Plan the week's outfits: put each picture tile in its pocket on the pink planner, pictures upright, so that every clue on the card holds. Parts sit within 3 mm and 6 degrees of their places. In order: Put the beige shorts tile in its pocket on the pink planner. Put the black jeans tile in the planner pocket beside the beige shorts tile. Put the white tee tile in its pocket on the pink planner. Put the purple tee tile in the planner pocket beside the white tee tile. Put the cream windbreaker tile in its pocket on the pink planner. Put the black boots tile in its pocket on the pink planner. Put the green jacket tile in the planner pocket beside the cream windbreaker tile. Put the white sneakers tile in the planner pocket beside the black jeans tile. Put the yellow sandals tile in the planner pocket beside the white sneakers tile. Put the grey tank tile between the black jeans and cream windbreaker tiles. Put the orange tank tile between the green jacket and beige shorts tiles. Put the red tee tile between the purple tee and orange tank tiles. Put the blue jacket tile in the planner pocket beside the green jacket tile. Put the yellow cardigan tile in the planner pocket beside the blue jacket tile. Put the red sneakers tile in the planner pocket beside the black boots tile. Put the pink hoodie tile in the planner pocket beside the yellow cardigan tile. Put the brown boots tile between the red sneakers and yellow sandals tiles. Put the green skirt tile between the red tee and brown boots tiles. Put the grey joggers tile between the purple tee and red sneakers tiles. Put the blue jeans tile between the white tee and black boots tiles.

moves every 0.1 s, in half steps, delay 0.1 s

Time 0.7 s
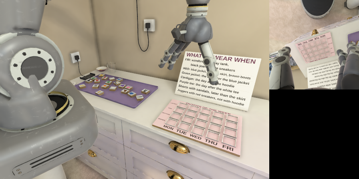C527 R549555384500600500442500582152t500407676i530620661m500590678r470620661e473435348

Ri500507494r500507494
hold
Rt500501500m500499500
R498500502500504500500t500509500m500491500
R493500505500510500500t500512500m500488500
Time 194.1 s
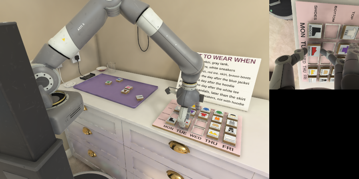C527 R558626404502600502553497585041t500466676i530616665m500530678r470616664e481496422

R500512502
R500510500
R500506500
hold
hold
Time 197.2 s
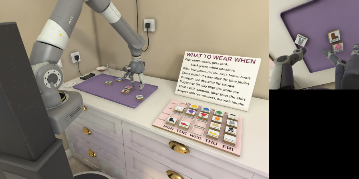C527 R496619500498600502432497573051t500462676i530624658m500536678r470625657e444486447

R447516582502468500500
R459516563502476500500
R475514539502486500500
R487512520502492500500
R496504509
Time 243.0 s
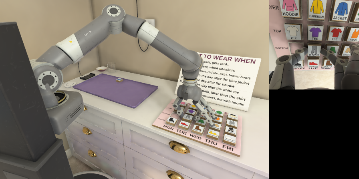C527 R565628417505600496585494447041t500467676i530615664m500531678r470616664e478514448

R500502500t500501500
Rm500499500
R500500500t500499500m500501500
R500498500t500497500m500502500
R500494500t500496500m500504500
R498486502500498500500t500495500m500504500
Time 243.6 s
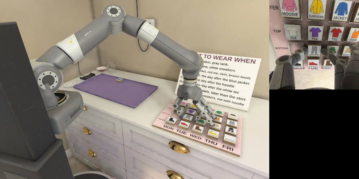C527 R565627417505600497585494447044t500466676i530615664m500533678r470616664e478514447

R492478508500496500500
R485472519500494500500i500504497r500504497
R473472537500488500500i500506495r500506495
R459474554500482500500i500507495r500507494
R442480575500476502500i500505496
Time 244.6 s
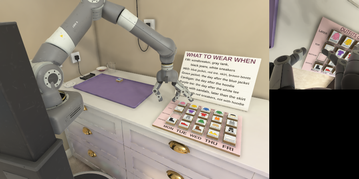C527 R540618451506600499598494484051t500462676i530623659m500536678r470624657e451498456

R427500598500468502500i500503497
R427500598500468502500
R427500598500468502500
R427500598502468500500
R427502598502470500500
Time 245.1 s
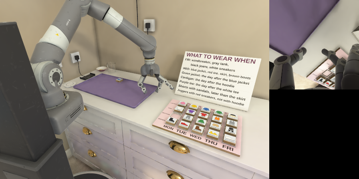C527 R519618478506600500599494515051t500462676i530622659m500536678r470624657e435494460

R427500596500470502500
R427500598500468502500e455506517
R427500598500468502500e457510517
R425500598500468502500e462510514
R427500598502468500500e466512513
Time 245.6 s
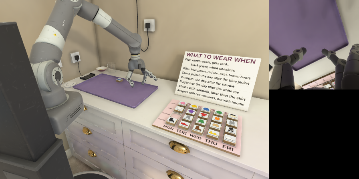C527 R499618505504600501590496544051t500462676i530622659m500536678r470624657e423496464

R427500598502468500500e470514516
R427500598500468502500e473520519
R429502599500468502500e477524521
R429506599502468500500e479528522
R427508596502470500500
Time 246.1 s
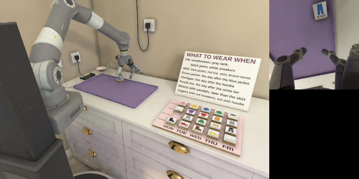C527 R478619533503600502572496569051t500462676i530622659m500536678r470624657e415502470

R431512589500472500500
R444516576500476500500
R458518558502480502500
R474514535502488502500
R486510517502494500500
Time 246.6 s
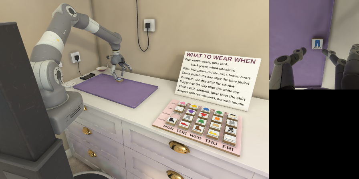C527 R464623551502600502557498582051t500462676i530622659m500536678r470624657e413511476

R494506509
hold
hold
hold
R500510498
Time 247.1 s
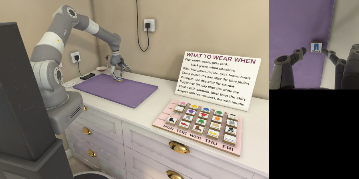C527 R464624552502600503556497583051t500462676i530622659m500536678r470624657e413512476

R502522498
R502524498
R500518500
R498508498
R497502493
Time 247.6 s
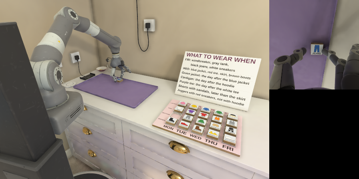C527 R464628552502600503556497583051t500462676i530622659m500536678r470624657e413514477

R492500488
R491500486
R492500490
R495500495
R502494502m500499499
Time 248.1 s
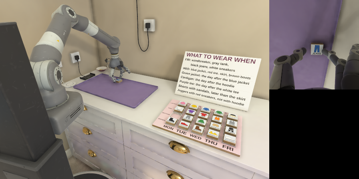C527 R462628549502600503556496583051t500462676i530622659m500537678r470624657e412511476

R506488508
R510488512
R508490510m500501500
R505494507
hold
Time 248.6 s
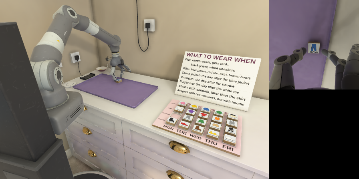C527 R464626551502600503556497583050t500462676i530622659m500536678r470624657e413512476

hold
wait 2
R500508500
R498516500500498500500
R498520498
R500516498
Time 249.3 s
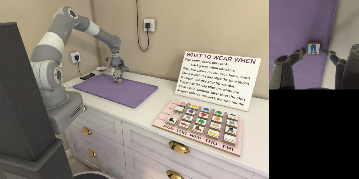C527 R463628551502600503555497583051t500462676i530622659m500536678r470624657e413513477

R502510500
R500508500
hold
hold
hold
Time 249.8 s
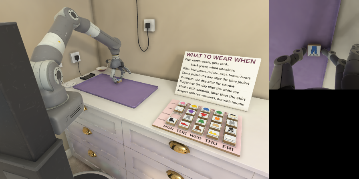C527 R463631551502600503555497583051t500462676i530622659m500536678r470624657e414514477

Rt500505500i500503497m500496501
hold
Rt500505500m500495500
Rt500505500i500503497m500494500
Rt500505500m500494500
Rt500502499i500503498m500497499r500499501
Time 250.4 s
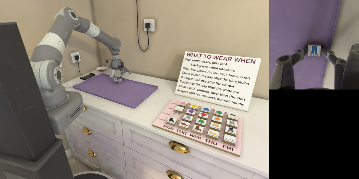C527 R463630551502600503555496583040t500468676i530621660m500531679r470624657e413514477

R500496500t500501499i500501499r500497503
R500488500i500499500r500496504e494496499
R503476495500502500500i500497503r500495504e493488494
R509468488500504500500i500495504r500494505e496480489
R520466474500510500500
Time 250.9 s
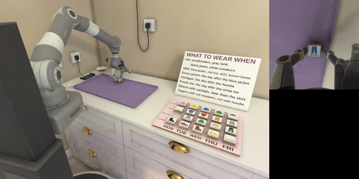C527 R464626550502600503556496583041t500467676i530620661m500531678r470619662e413512476

R533466454500516500500
R546470432500522500500
R561476413500530500500
R569484403500534500500i500499501
R569490401500534500500
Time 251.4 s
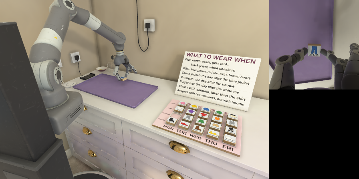C527 R478619530503600503574496567041t500467676i530617664m500531678r470616664e415500468

R570494399498536500500e517476481
R570498399498536500500e518484486
R569500401500534500500
R569500401500534500500
R569498401498536500500
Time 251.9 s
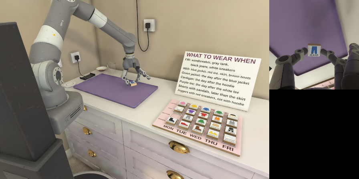C527 R498618503504600503592495538041t500467676i530616664m500531678r470616664e422494463

R568500400498536500500
R570500399498534498500
R572500399498534498500e539502492
R569500401500534500500e542506495
R569500401500534500500
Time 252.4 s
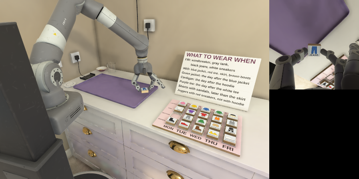C527 R519618472505600501600495502041t500467676i530616664m500531678r470616664e433493460

R569500401498534498500
R569500401498536498500
R569500403500536500500
R572502399500534500500
R570506399498534498500
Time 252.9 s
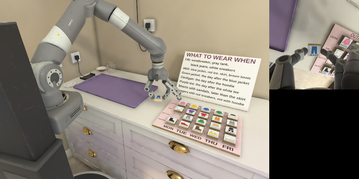C527 R536619447505600499596495472041t500467676i530616664m500531678r470616664e450497456

R567508404498534498500
R558512417498530498500e558532488
R548516431500524498500e549532491
R533516452500516498500
R518512473500508498500
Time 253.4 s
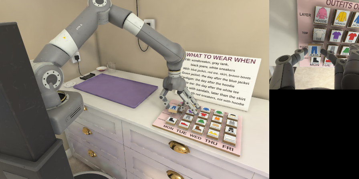C527 R551623426505600497585494448041t500467676i530616664m500531678r470616664e465505453

R507506487498504498500
hold
R500500500
R500500500500500500500
hold
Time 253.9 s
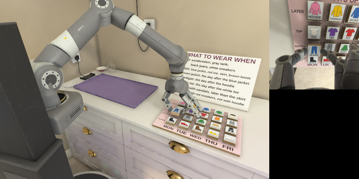C527 R552623425506600496585493447041t500467676i530616664m500531678r470616664e466506453

R500504502
R498510502
R498516502
R500516500498498500500
R500514500
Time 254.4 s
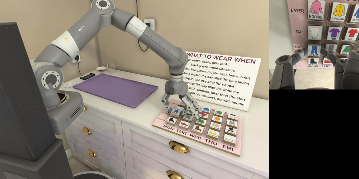C527 R552626425506600496585493448041t500467676i530616664m500531678r470616664e466507453

R500510500
R498508500
hold
R500502500
hold
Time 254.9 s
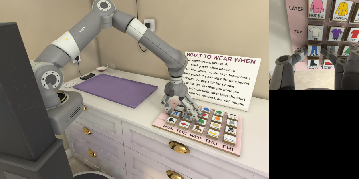C527 R552628425506600496585493448041t500467676i530616664m500531678r470616664e467508454

R500500500
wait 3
R500500500m500498500r500499500
R500502500t500501500m500499500r500499500
R500500500t500499500m500501500r500501500
R500498500t500497500m500502500
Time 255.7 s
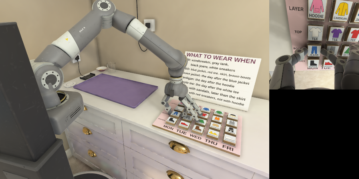C527 R552628425506600496585493448042t500467676i530616664m500532678r470616664e467508454

R500492500t500496500m500504500
R500486500
R500478500t500497500i500503497r500502498
R498474500i500506495r500505496
R500474500i500507494r500506494
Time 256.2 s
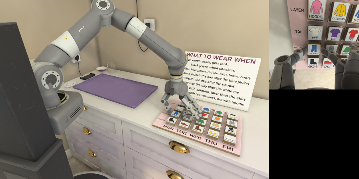C527 R552624425506600496585493448049t500463676i530617663m500535678r470617663e465506453

R502476498i500506495r500505495
R505464497r500503497
R509448496502500502500
R517426489i500501499r500505496
R524412483502500502500r500505496
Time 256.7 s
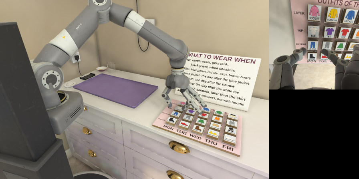C527 R553613424505600496585493448050t500462676i530624658m500536678r470620661e464501450

R531406482503500503500r500504496e507478471
R535406479r500502498
R540406478501500504500r500502498
R543404473r500504496
R545404471501500504500r500504497
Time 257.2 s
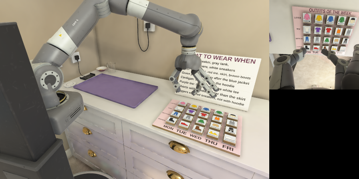C527 R564585418503600498585496448050t500462676i530624657m500536678r470622659e467495440

R548406470
R550408468503500503500r500502498
R549414472503500503500
R543430475502500502500
R533448481502500502500
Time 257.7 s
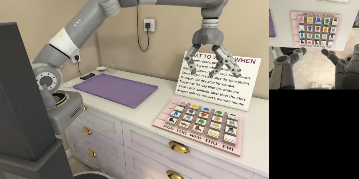C527 R576562411501600499585499448050t500462676i530624657m500536678r470625656e479497427

R521466488
R512482492
hold
R502500500
hold
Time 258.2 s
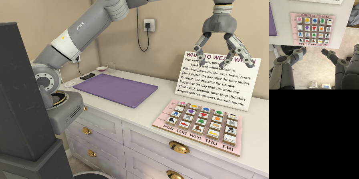C527 R580555408500600500585500447050t500462676i530624657m500536678r470625656e483499422

hold
hold
hold
hold
hold
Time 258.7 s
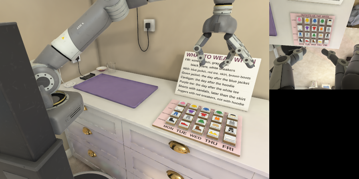C527 R580555408500600500585500448050t500462676i530624657m500536678r470625656e483499422

hold
hold
hold
hold
hold
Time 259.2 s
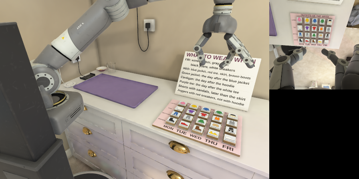C527 R580555408500600500585500448050t500462676i530624657m500536678r470625656e483499422

done
